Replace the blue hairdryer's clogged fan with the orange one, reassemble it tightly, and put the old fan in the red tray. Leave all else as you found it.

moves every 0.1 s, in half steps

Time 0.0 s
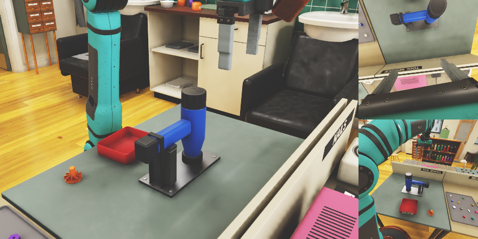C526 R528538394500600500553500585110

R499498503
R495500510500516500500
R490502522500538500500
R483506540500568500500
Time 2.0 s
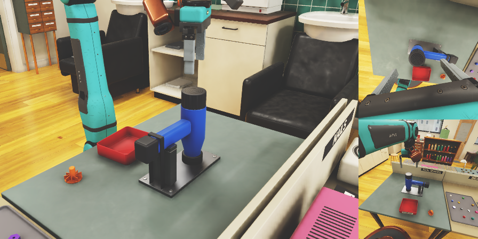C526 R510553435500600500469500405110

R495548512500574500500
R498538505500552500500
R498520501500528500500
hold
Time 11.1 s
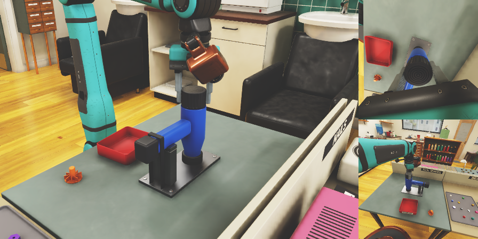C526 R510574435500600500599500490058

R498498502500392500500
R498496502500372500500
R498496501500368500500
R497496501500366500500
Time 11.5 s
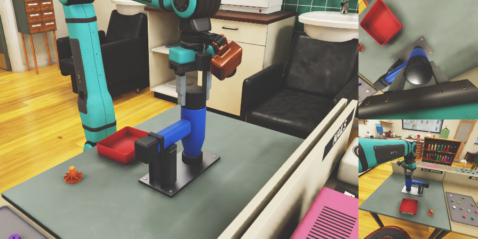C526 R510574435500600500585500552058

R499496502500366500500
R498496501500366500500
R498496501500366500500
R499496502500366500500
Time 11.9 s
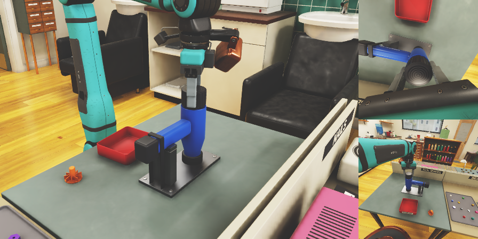C526 R510574435500600500508500600058

R498496502500366500500
R498496502500366500500
R497496501500366500500
R499496502500366500500
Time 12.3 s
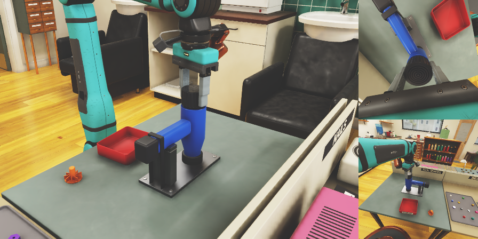C526 R510574435500600500432500573058

R497496503500366500500
R497496502500366500500
R499496503500368500500
R498496502500368500500
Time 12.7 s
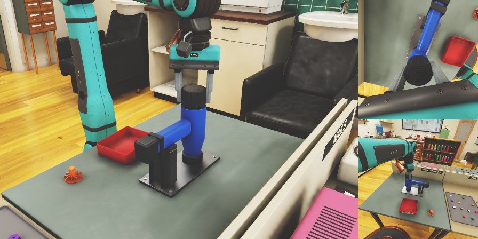C526 R510574435500600500400500499058

R498498502500392500500
R498498502500434500500
hold
hold
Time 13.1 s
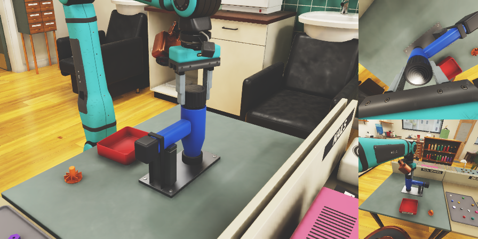C526 R510574435500600500413500452058

hold
hold
R498498503500502500511
hold
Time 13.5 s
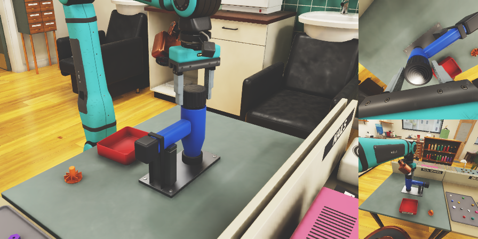C526 R510574435500600500413500452069

hold
hold
R498498499500524500500
R497498501500568500500
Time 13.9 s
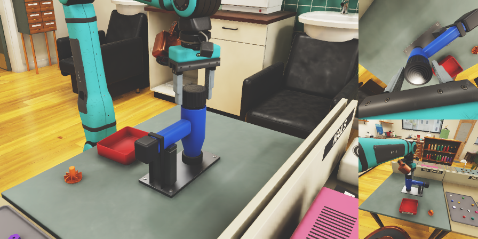C526 R510574435500600500409500459069

R497498501500608500500
R499498502500628500500
R500498502500634500500
R500498502500634500500
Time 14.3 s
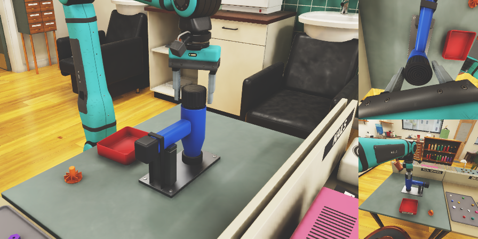C526 R510574435500600500406500535069

R498498500500634498500
R498496501499634498500
R498496501499634498500
R499498502500634500500
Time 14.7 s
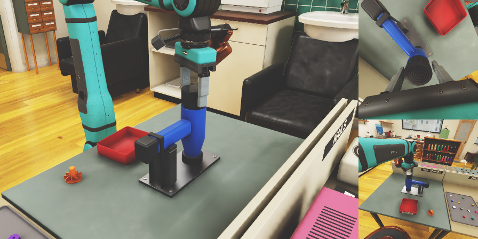C526 R510573435500600500463500593069

R499498502500634500500
R498498501500634500500
R498498502500634500500
R498498502500634500500
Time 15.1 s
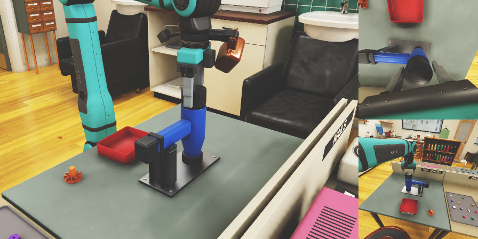C526 R510573435500600500544500590069

R499498503500632500500
R498498501497632499500
R499498501497634500500
R499498502498634499500
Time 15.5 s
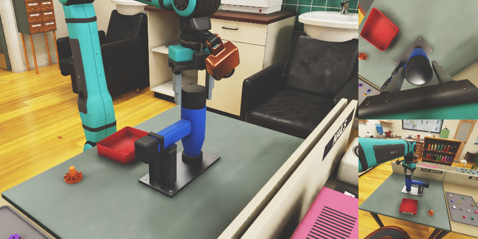C526 R510573435500600500593500538069

R499498502500610500500
R498498502500564500500
hold
hold
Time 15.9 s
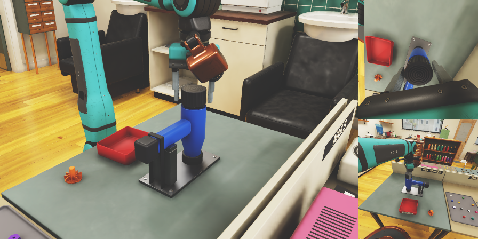C526 R510574435500600500599500489069

R500498502500500500460
R500498502500500500460
R500498500500500500460
R498498500500500500490
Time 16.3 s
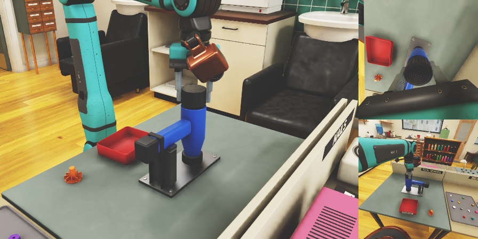C526 R510574435500600500599500489058

R498498500500474500490
R498498500500430500490
R498496500500392500500
R498496502500372500500
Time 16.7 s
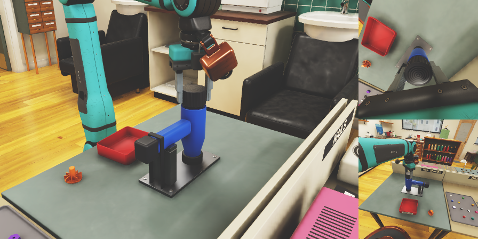C526 R510573435500600500594500533058

R498496501500366500500
R497496501500366500500
R499496502500366500500
R498494501500366500500
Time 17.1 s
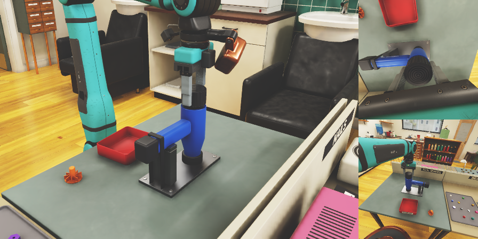C526 R510573435500600500548500588058

R498494501500366500500
R499494502500366500500
R498494502500366500500
R498494502500366500500
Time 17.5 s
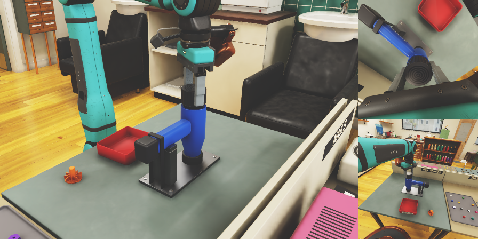C526 R510573435500600500457500591058

R499494502500368500500
R499492502500368500500
R497492503500366500500
R498492504500366500500
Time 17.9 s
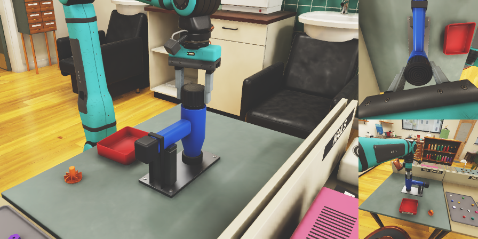C526 R510573435500600500408500540058

R497492503500366500500
R498492502500366500500
R498492502500390500500
R500494502500436502500
